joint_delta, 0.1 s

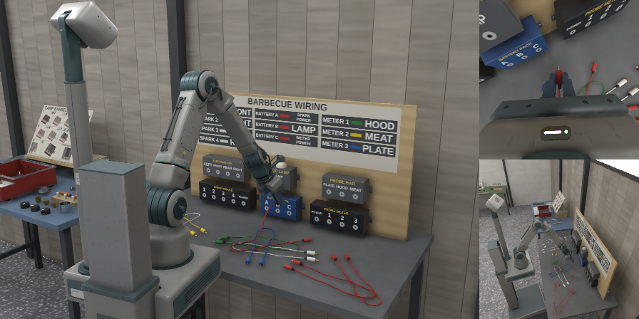R joints 1 29 -16 118 -26 3 44, 585 -169 135, 46 -27 -85, -52 -85 -1, 13. Torso joints 550. Camera -1039 -737 773, 88 39 -27, 41 -91 -2

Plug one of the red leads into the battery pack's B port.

R515532553513462432449487
